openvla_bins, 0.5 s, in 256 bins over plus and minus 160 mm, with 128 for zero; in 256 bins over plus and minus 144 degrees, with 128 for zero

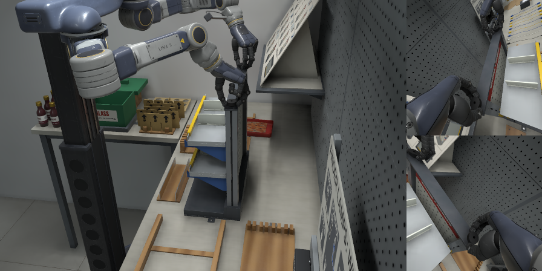R 82 -101 1186, 3 87 50, 98 -13 17, 23, tips 15 28 124, 24 67 125, 6 67 125, -10 42 56, -22 41 51. L 141 -259 1458, 4 87 50, -53 -40 74, 23, tips 16 -27 124, 24 -64 125, 7 -65 125, -10 -42 57, -21 -41 52. Base. Camera 912, -4 -87 -50

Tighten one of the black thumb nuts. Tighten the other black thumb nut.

128 128 128 130 171 153 19 129 138 125 128 122 126 128 123 126 128 128 129 128 129 129 129 128 128 130 171 153 19 128 123 126 128 130 128 127 130 127 128 128 127 128 128 128 128 128 128
